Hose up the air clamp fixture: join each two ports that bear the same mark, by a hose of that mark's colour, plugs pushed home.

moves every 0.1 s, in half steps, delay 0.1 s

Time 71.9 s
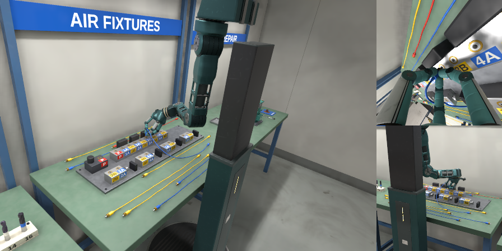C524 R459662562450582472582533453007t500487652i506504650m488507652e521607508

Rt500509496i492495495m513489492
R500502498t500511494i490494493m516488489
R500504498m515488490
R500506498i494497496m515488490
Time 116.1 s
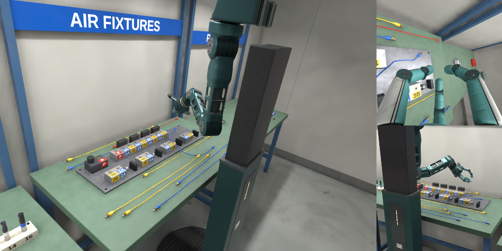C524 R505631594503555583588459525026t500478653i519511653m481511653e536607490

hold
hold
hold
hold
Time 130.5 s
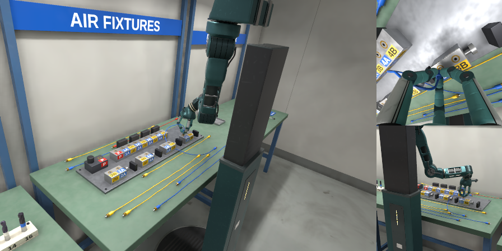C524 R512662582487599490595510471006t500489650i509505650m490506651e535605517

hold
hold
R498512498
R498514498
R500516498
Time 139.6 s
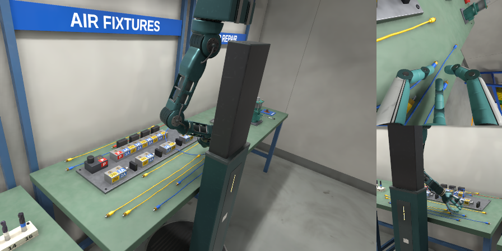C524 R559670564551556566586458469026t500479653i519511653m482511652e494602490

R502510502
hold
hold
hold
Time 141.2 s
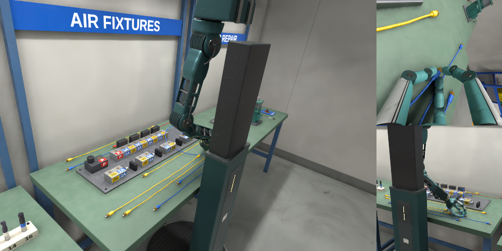C524 R564678570551556565585458469014t500485653i513508653m486508652e504605493

Rt500511495i488493493m513493493
Rm512493494
R498500498i495497497
R498496498
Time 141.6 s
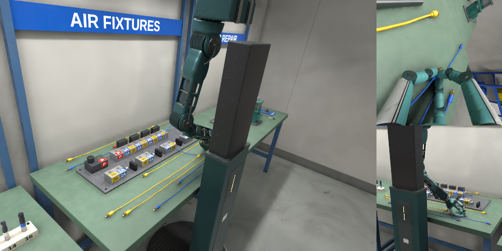C524 R564679570551556565585458469003t500487652i503502647m488507651e504605493

R498486500
R498474500
R498464500
R498462500
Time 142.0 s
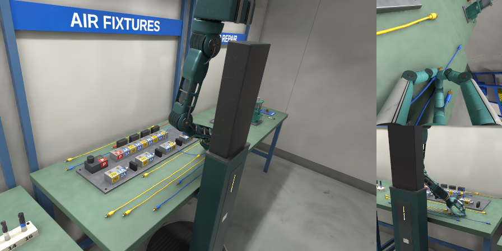C524 R564676570551556565586458469003t500487652i502501646m488507651e503605492

R500470500
R500480500
R502490500
hold
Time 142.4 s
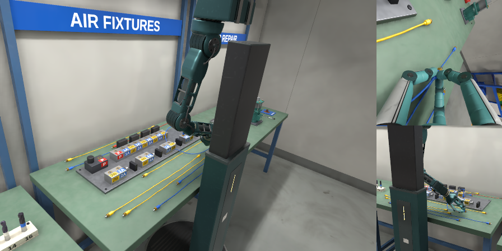C524 R563670570551556565586459469003t500487652i502501646m488507651e501604491

hold
hold
R500492500i500500501m510494495
R500484500t500508496
R500484500m509495495
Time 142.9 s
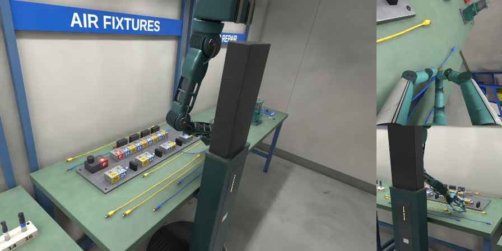C524 R564669570551556565586459469003t500487652i502501647m488507651e501604490

R500488500i501500500
hold
hold
hold
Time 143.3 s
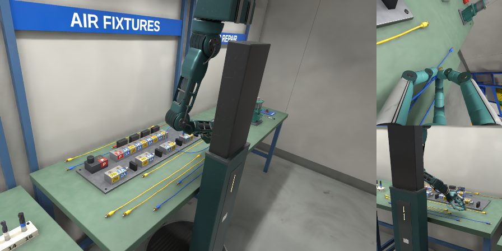C524 R564666570551556565586459469003t500487652i503502647m488507652e500603490

R499488506499502504500t500507497
R496474515497506508500m509495496
R494470527492512515500
R489474538489518524500
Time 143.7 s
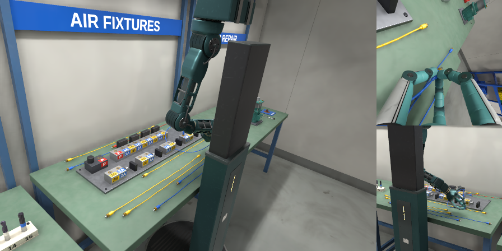C524 R563664572550558564586461468004t500487652i503502647m488507652e501604489

R485476551486524528500
R478476558485528533500
R471476565483532535500
R465478568481536535500
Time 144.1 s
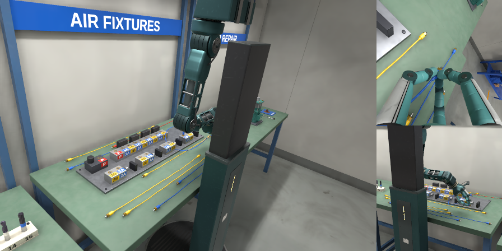C524 R560659581547573550587473458004t500487652i503502647m488507652e510606491

R460482573479542533500i501501501m508495496
R454486575477546534500
R450498574477550534500t500507497
R449514568476546532500
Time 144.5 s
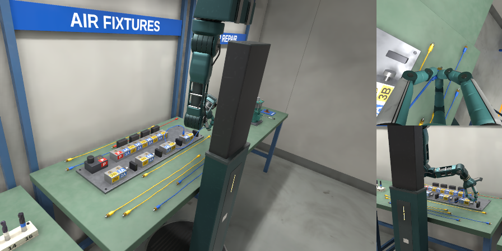C524 R551655595539589525576485437004t500487652i504502648m488507652e521607507

R462536546483532521500t500506497i501501501m507496496
R479550521492516511500
R490548501499506504500t500505498i502501501m506496497
R493532497
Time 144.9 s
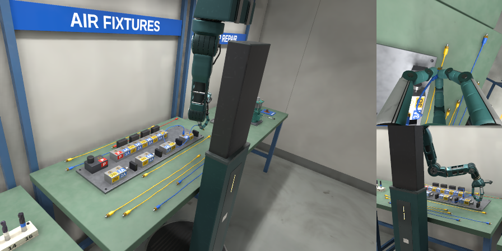C524 R543662605528596504561486422005t500487652i505503648m488507652e524605523

R495518497
R498508498m506497497
Ri501501501
Rt500505498m505497497
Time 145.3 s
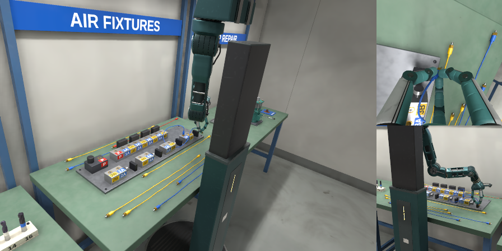C524 R542667604528596505561486422006t500487653i506503649m488507652e524605523

R500500500
Rt500504498i501501500
Rm504497498
Ri502501500
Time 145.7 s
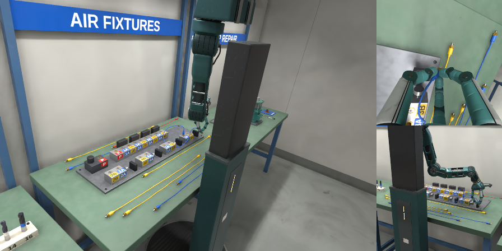C524 R542667604528596505561486422007t500487653i507504650m487507652e524605523

Rt500505498i499500500m506496497
Rt500507496i497498498m509495495
Rt500507497m508495496
R496502501498502500500t500505498i499500500m506496497
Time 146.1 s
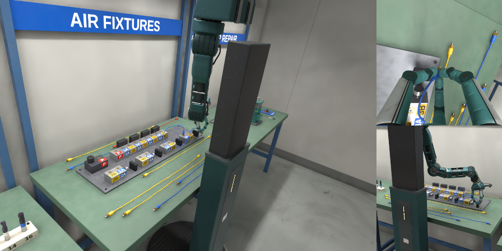C524 R542667604528596505561486422006t500487652i506504649m488507652e524605523

R490504501t500504498i502501501m505497497
R490504501t500503499i503502502m504498498
R492506499
R492508497t500502499i502501501
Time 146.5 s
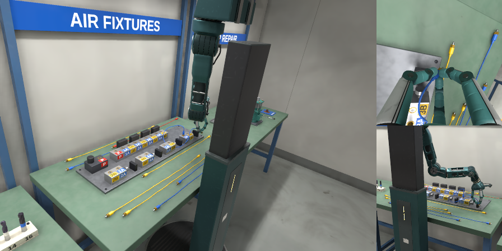C524 R541667604528596504560486421007t500487652i507504650m487507652e524605524

R490510497i502501501m504498499
R490512499m504498499
R490512499t500501500
Rt500500501
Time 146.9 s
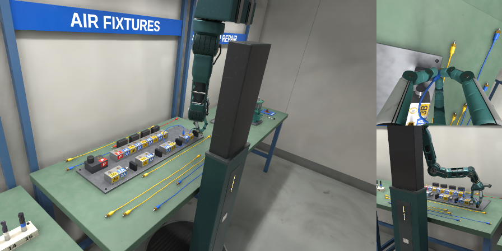C524 R541668604528596504560486421010t500488652i509505651m485509653e524605523

Rm505498497
Ri498500499m505498498
hold
Rt500500499i498500499m504499498
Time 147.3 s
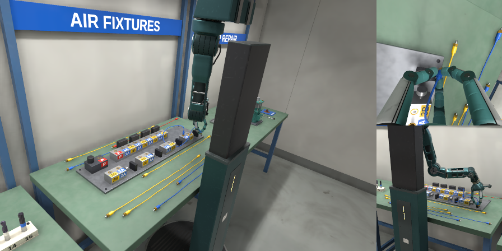C524 R540669604528596504560486421011t500488653i511506652m486508652e524605523

Ri498500499m504499498
Rt500504498i496498498m506497497
Rt500513493i485491491m517490490
Rt500523486i472484479m529483478
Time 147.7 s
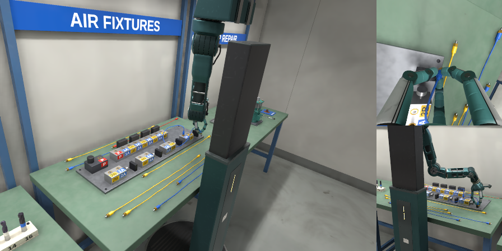C524 R540669604528596504560486421010t500488652i511506651m487508652e524605523

Rt500529479i465480468m537479467
R498498498
Rm537479466
R502496500t500522485i472484476m532482473
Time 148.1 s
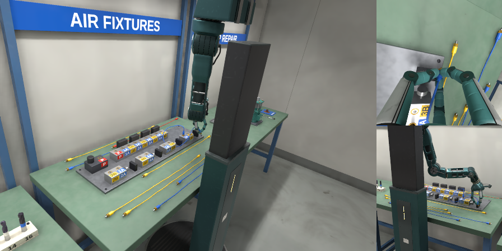C524 R540669604528596504560486421006t500491650i509505650m488507651e524605523

R510482501t500518489i476486481m528484479
R514464502
R506438501498496502500
R485418496497488505500
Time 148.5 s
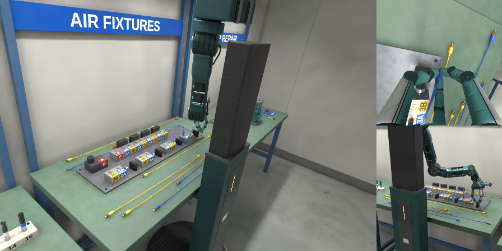C524 R541664604527596504561486422006t500491651i509505650m488507652e524605523

R450408489493476507500t500520487i474486479m530483476
R414410478488464512500t500523485i471484475m533481472
R392422469486456514500t500525482i468482471m536480468
R381436463484452516500t500527481i466482469m537479466
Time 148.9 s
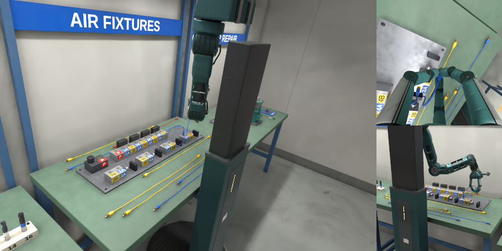C524 R529645601521598503576486436006t500491650i509505650m488507651e523605525

R376456456484452516500i466482469
R373470448483452519500t500526481i466482469
R376488439481452519500
R375500433481452519500
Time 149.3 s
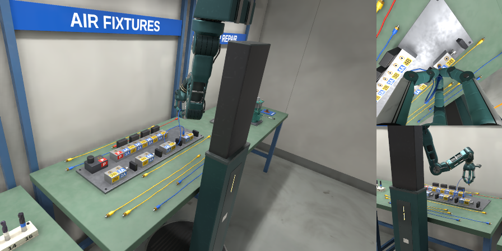C524 R504637591509600498594491467006t500491650i509505650m488507651e520605526

R376514429480452517500t500526482i466482469
R380522427480454517500i466482469
R384530424481454519500i466482469
R386538424481456519500i466482469
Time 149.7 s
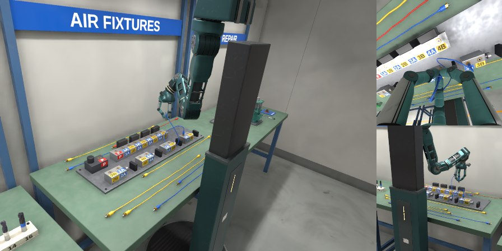C524 R479639576501599486600499501005t500491650i509505650m488507651e515605525

R397548430482460517500i466482469
R412556440486466514500t500527481m536479467
R441562458490478512500
R470564476493488507500
